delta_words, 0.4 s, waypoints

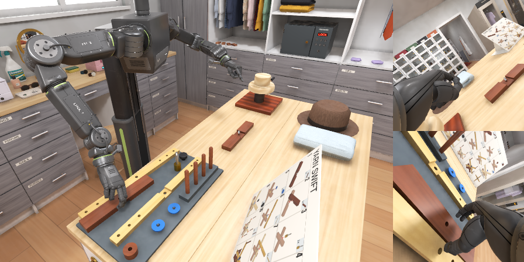R -275 586 517, -20 95 -23, 77 0 -64, 57, tips 12 5 105, 20 74 105, 5 74 105, -8 34 55, -18 33 50. L 202 438 1174, 20 90 -39, -65 42 64, 0, tips 28 -66 79, 24 -89 104, 4 -33 54, -8 -32 49, -18 -32 46. Base. Camera 629, -1 54 84, 100 1 0

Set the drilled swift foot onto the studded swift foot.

R right 18 down 4 near 14 close 1t500500500i500500500m500500500r500500500l500500500 L right 0t500500500i500497498m500500500r500500500l500500500 B500500500
